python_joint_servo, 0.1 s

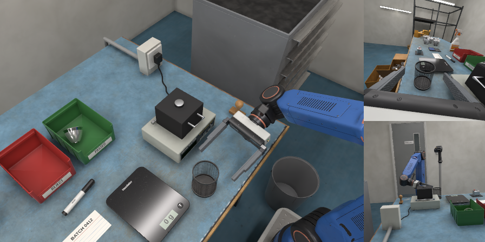R joints 23 -12 136 67 91 54, 640 47 99, 15 94 -31, 99 -16 0, 128. Camera 436 483 893, 39 -48 -78, -78 -63 0
arm.servo_j([0.400, -0.211, 2.370, 1.178, 1.582, 0.942])
arm.gripper.move(0.128)

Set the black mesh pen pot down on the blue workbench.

arm.servo_j([0.450, -0.221, 2.327, 1.151, 1.645, 0.973])
